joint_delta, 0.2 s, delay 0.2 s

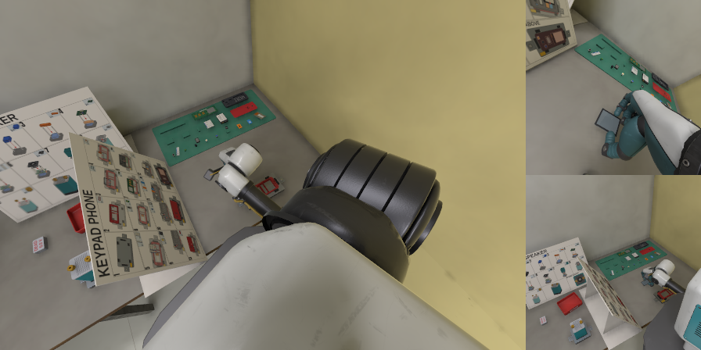R joints -12 5 117 -6 -69 24, 379 -276 27, 2 5 -100, 94 -33 1, 19, tips 17 22 107, 17 68 108, 6 44 71, -10 41 64, -21 40 57. Torso joints 448. Base. Head -50 60. Camera 33 -55 684, 32 -38 -87, -76 -64 0

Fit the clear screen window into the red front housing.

R407517570502520520499t500500499i500499500m500500500r500500500l500500500 B500500500 E500500
